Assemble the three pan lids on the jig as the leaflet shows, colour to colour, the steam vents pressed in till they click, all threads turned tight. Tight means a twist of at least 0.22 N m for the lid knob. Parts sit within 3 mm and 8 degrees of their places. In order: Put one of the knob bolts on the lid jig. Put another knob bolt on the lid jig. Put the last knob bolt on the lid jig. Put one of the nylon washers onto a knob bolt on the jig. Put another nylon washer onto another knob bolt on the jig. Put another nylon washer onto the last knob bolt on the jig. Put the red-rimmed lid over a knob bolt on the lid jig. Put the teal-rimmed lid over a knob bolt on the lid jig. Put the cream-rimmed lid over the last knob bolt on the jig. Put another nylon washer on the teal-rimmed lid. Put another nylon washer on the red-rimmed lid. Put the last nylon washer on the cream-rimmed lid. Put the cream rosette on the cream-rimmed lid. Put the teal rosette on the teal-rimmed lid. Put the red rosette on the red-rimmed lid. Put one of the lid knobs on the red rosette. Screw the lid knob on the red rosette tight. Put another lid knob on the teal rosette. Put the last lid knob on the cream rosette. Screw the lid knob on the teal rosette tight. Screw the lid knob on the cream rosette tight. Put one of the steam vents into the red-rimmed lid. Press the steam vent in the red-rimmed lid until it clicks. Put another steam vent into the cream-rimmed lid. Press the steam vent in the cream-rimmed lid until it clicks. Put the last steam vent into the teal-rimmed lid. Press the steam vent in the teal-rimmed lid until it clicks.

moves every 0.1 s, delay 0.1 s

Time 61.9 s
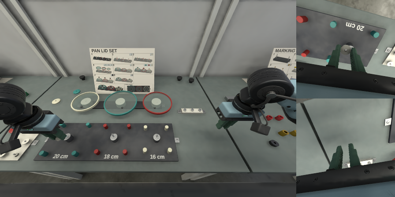C546 R578595296500600499400500500016e640543251 L414600290499600499400499500025e358545238 E500546

L554498508
L555498504e528501551
L555499499e531499548
L554500496e534500545
L555501494
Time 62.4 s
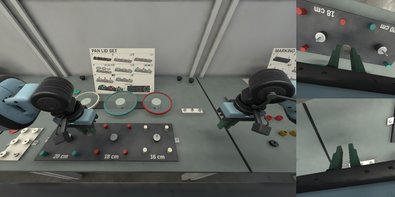C546 R579596296500600499400500501016e641543251 L444599293499600499400499500025e372546267 E500546

L555501493
L555501497
L554502501500500499500
L554503503e551501528
L555503505e553500524
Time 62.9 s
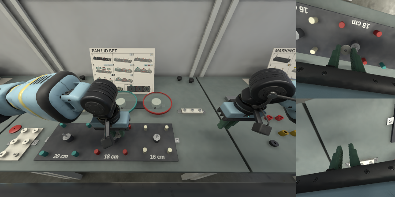C546 R579596296500600499400500501016e640543251 L474599291499600499400499500025e398548289 E500546

L555503506e554501519
L554503505e553502515
L550503505e549502510
L543503505e542502506
L529506504
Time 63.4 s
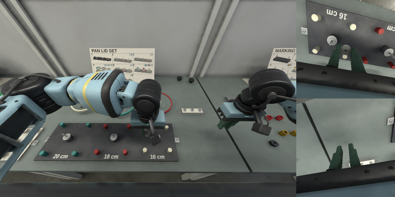C546 R579596296500600499400500501016e640543251 L503601294499600499400499500025e427548299 E500546

L514511502
L504508501
hold
hold
hold
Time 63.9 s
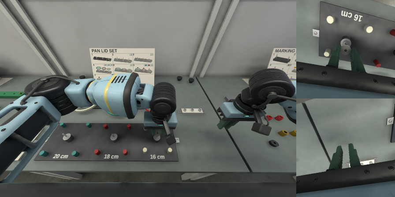C546 R579596296500600499400500500016e641543251 L512605295499600500400499500025e435550299 E500546

L500503500
L499506500
L499507500
L499506501
L500504500
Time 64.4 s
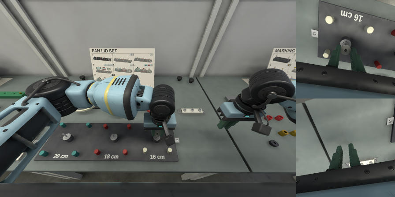C546 R579596296500600499400500501016e641543251 L511607295499600500400499500025e435551299 E500546

L500502500
hold
L500500500
L500501500
L500507500
L500513500
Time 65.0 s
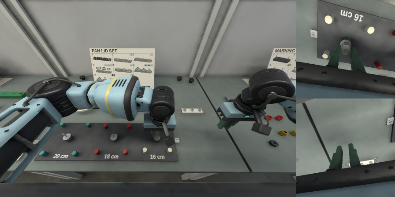C546 R579596296500600499400500501016e641543251 L511608295499600500400499500025e435552299 E500546

L500515500
L500513500
L500508500
hold
hold
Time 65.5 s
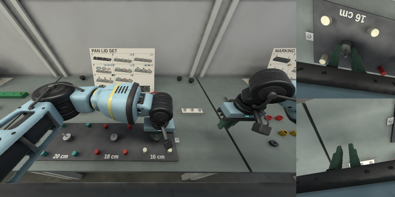C546 R579596296500600499400500501016e641543251 L511614295499600500400499500025e435556299 E500546

hold
L500500500500500500512
hold
hold
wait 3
L500488500
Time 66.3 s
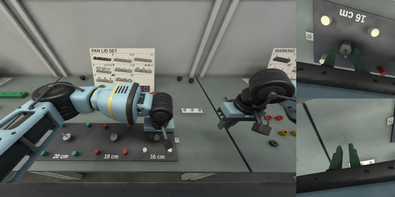C546 R579596296500600499400500500016e641543251 L511614295499600500400499500037e435556299 E500546

L498475500
L486470500
L473473499e473483499
L459483499e460487495
L451493499e451495491
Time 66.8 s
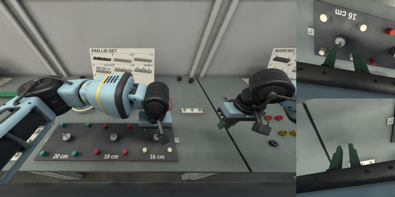C546 R579596296500600499400500500016e640543251 L505603295499600500400499500037e428549299 E500546

L447498499e448499486
L447498499e447498482
L447497499
L448498499
L448497499
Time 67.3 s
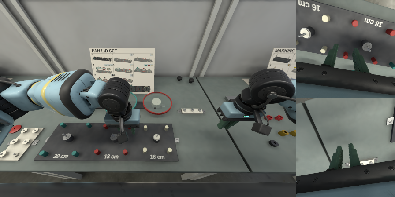C546 R579596296500600499400500500016e641543251 L477600295500600500400500500037e400548290 E500546

L447498499
L447499499
L447499499e458496458
L447500499e463495456
L448501499e467497454
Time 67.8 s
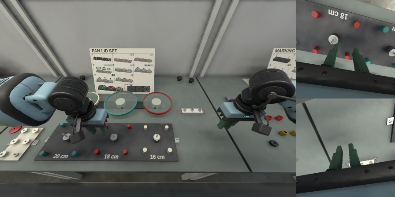C546 R579596296500600499400500500016e641543251 L448599294500600499400500500037e375547270 E500546

L448501499e471498453
L448502499e476498453
L448503499
L447503499
L447505499
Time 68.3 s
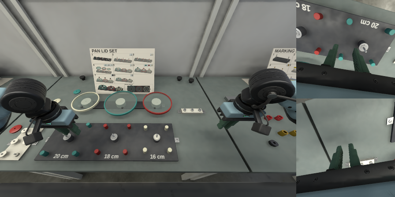C546 R579596297500600499400500501016e641544251 L419600294500600499400500500037e360546245 E500546

L448504499
L448505499
L448507499
L448508500
L448509499
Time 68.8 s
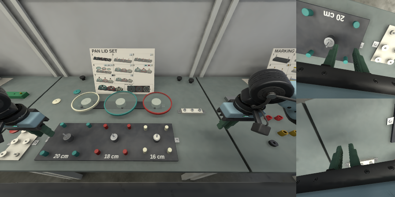C546 R579596297500600499400500501016e641544251 L390603293500600499400500500037e355544224 E500546

L448509499
L450510499e499501487
L454510499e499502492
L461511500e499501496
L476512500e499500499
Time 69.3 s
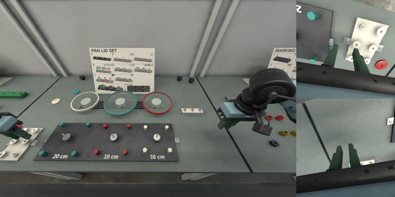C546 R579595296500600499400500500016e641543251 L363608291500600499400500500037e355543216 E500546

L491514500e500501501
L498510500e500501501
Le500500500
hold
hold
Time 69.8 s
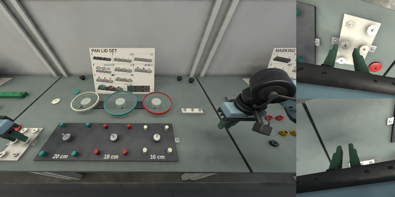C546 R579595296500600499400500501016e641543251 L356613291500600499400500500037e355544216 E500546

L501508500
L501516500
L500517500
L499512500
L500506500
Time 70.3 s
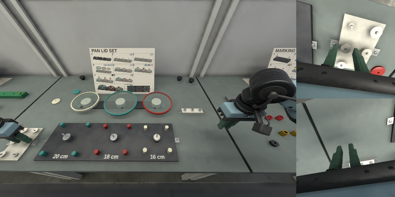C546 R579595296500600499400500500016e641543251 L356619291499600499400499500037e355544217 E500546

hold
hold
L500500500500500500463
hold
hold
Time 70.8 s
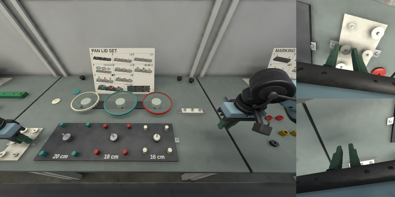C546 R579595296500600499400500500016e641543251 L356620291499600499400499500026e355544217 E500546

hold
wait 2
L500492500
L500484500
L502479500
L507477500
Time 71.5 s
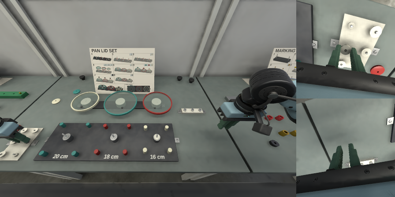C546 R579595296500600499400500501016e641543251 L356616291499600499400499500025e355544216 E500546

L520475502
L533476503
L541481503
L545486503
L547491503
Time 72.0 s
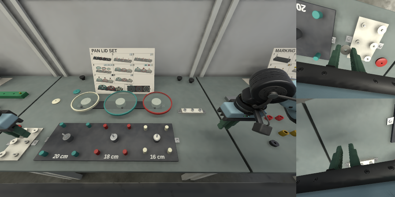C546 R579595296500600499400500501016e640543251 L369604292499600499400499500025e355543217 E500546

L548495504
L548498504
L547500503e502502527
L543501503e504500526
L536501503
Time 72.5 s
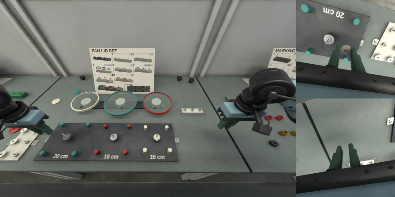C546 R579595296500600499400500501016e641543251 L395602294499600499400499500025e356545229 E500546

L522507501
L509510501
L503507500
hold
L500500500
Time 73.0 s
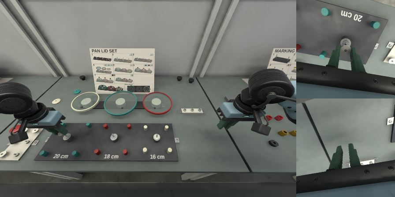C546 R579596296500600499400500500016e641544251 L406605295499600499400499500025e358546236 E500546

hold
hold
L500502500
L500505500
L500507500
L499507500
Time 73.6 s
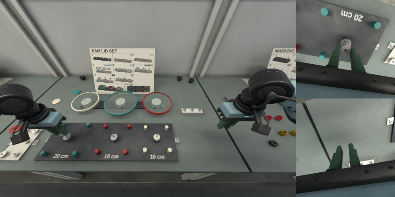C546 R579596297500600499400500500016e640544251 L406606296500600499400500500025e357546236 E500546

hold
L500501500
hold
hold
L500507500
L500514500
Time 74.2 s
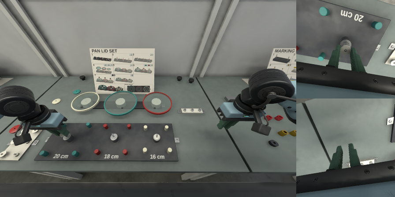C546 R579596297500600499400500501016e640544251 L406608296500600499400500500025e358547236 E500546

L500516500
L500513500
L500507500
hold
hold
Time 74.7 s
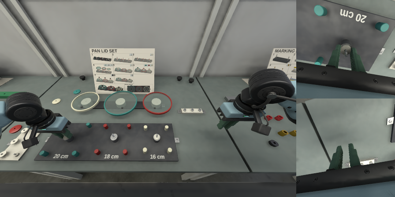C546 R579596296500600499400500501016e641544251 L406614295499600499400499500025e358548237 E500546

L500501500500500500512
hold
L500500500
hold
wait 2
L500487500
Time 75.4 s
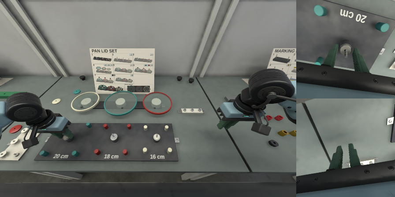C546 R579596297500600499400500501016e640544251 L406614295499600499400499500037e358548237 E500546

L497475501
L486471503
L473474505
L460484508
L451495510
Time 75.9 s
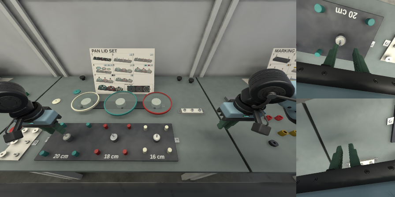C546 R579596297500600499400500500016e640544251 L400603297500600499400500500037e357546233 E500546

L448502510
L448505511
L449509511
L451513510
L455516509
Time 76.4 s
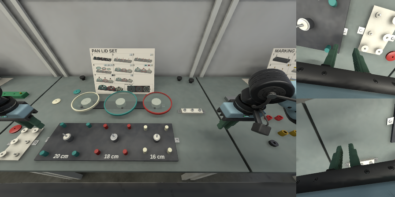C546 R579596297500600499400500500016e641544251 L373604302500600499400500500037e356545228 E500546

L463517508
L478518505
L492516503
L498509501
L500503500
